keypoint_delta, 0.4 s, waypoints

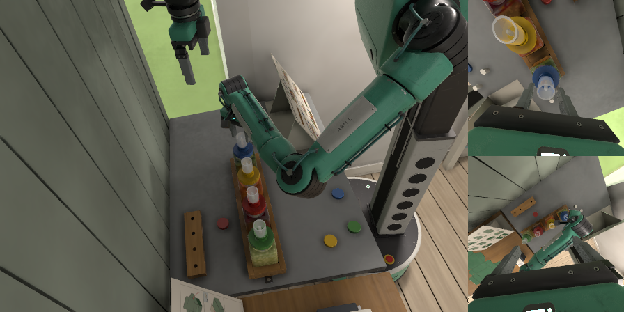R -146 450 691, 0 100 0, 23 0 97, 110. L -84 844 822, 0 100 0, -84 0 54, 48. Base. Camera 1062, -10 75 65, 99 13 0

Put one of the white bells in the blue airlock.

R500500500 L492469558500500498501500499 B499500500
